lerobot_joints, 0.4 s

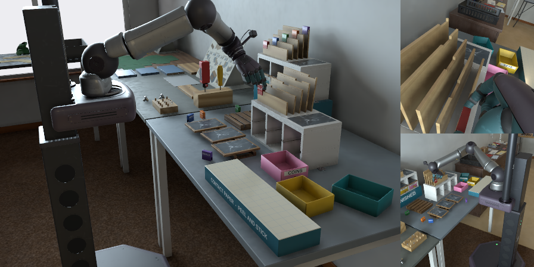R joints 21 67 65 83 78 -93 -24, 661 28 219, 40 -4 -92, 0 -100 4, 20, tips 15 23 124, 15 71 125, 7 45 63, -10 43 56, -22 42 51. Torso joints 716. Base. Camera -104 -1332 630, 33 87 -36, 93 -36 -3
{"j1.pos": 20.7, "j2.pos": 67.0, "j3.pos": 65.3, "j4.pos": 83.0, "j5.pos": 77.9, "j6.pos": -92.8, "j7.pos": -23.8, "grip.pos": 21, "thumb_x.pos": 14.7, "thumb_y.pos": 22.6, "thumb_z.pos": 123.9, "index_x.pos": 15.1, "index_y.pos": 71.1, "index_z.pos": 125.1, "middle_x.pos": 6.6, "middle_y.pos": 44.6, "middle_z.pos": 62.9, "ring_x.pos": -10.1, "ring_y.pos": 43.4, "ring_z.pos": 55.8, "little_x.pos": -22.1, "little_y.pos": 42.1, "little_z.pos": 50.5, "t1.pos": 716.3, "forward.pos": 0.0, "left.pos": 0.0, "turn_left.pos": 0.0}

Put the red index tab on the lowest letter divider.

{"j1.pos": 22.4, "j2.pos": 66.9, "j3.pos": 66.2, "j4.pos": 84.2, "j5.pos": 78.1, "j6.pos": -91.1, "j7.pos": -23.0, "grip.pos": 5, "thumb_x.pos": 15.1, "thumb_y.pos": 30.9, "thumb_z.pos": 122.2, "index_x.pos": 16.1, "index_y.pos": 62.7, "index_z.pos": 123.4, "middle_x.pos": 6.6, "middle_y.pos": 44.1, "middle_z.pos": 63.2, "ring_x.pos": -10.4, "ring_y.pos": 42.8, "ring_z.pos": 56.0, "little_x.pos": -21.7, "little_y.pos": 42.1, "little_z.pos": 50.4, "t1.pos": 716.3, "forward.pos": 0.0, "left.pos": 0.1, "turn_left.pos": 0.0}
